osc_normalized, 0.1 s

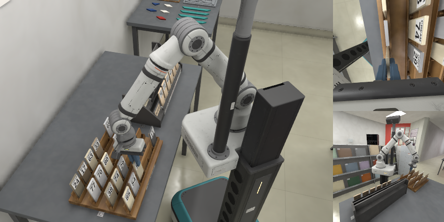R 7 470 133, -12 -17 -98, 59 78 -21, 6. Base. Camera -706 648 1113, 66 -28 -69, -38 -92 1

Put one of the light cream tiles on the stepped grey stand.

[0.055, -0.012, 0.109, 0.000, 0.000, 0.000, 1.00, 0.000, 0.000, 0.000]
